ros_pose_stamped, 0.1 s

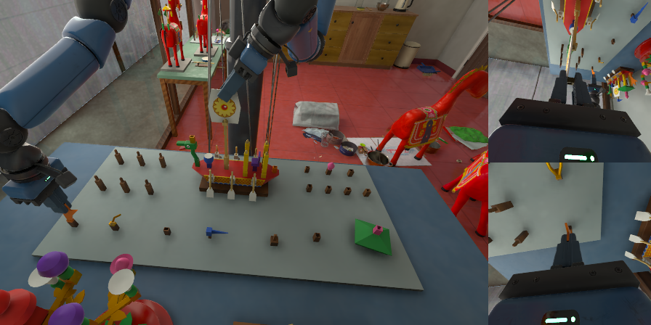R 596 -392 103, 0 -5 -100, 100 0 0, 3. L 387 -17 322, 1 -58 -82, 100 0 1, 16. Base. Camera 869 53 560, -72 -3 -69, -7 100 4
right_pose: {position: {x: 0.5963, y: -0.3920, z: 0.1032}, orientation: {x: 0.706, y: 0.707, z: -0.020, w: 0.018}}
right_gripper: {position: 0.0026}
left_pose: {position: {x: 0.3875, y: -0.0173, z: 0.3219}, orientation: {x: 0.675, y: 0.673, z: -0.212, w: 0.216}}
left_gripper: {position: 0.0158}
base: {forward: 0.0000, left: 0.0000, turn_left: 0.000}

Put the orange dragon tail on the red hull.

right_pose: {position: {x: 0.5964, y: -0.3920, z: 0.1028}, orientation: {x: 0.707, y: 0.707, z: -0.019, w: 0.019}}
right_gripper: {position: 0.0000}
left_pose: {position: {x: 0.3871, y: -0.0169, z: 0.2994}, orientation: {x: 0.674, y: 0.674, z: -0.212, w: 0.216}}
left_gripper: {position: 0.0093}
